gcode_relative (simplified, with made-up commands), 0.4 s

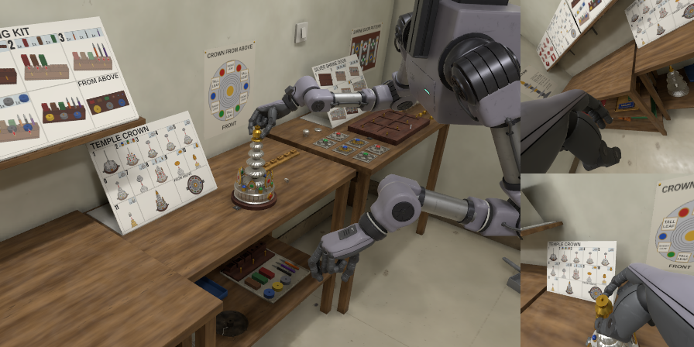R 463 -382 251, 38 53 -76, 78 -63 -5, 17, tips 15 24 124, 22 66 125, 5 45 63, -12 43 56, -28 40 51. L 296 288 197, 6 6 -100, -100 5 -5, 40, tips 15 -19 124, 23 -75 125, 5 -74 125, -11 -40 66, -27 -38 59. Base. Camera 499 1170 888, -3 -89 -45, -100 1 5

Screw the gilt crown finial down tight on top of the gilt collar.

T1 G91 G1 X7.3 Y5.3 Z2.0 A-13.7 B2.7 C20.9 S34.2
T1 M100 (thumb) 0.0 -14.3 0.1
T1 M100 (index) 1.2 13.1 1.7
T1 M100 (middle) 0.0 -2.3 7.4
T1 M100 (ring) -0.1 -1.1 5.0
T1 M100 (little) 0.9 -2.3 5.3
T2 G91 G1 X0.0 Y0.0 Z0.0 A0.0 B0.0 C0.0 S40.5
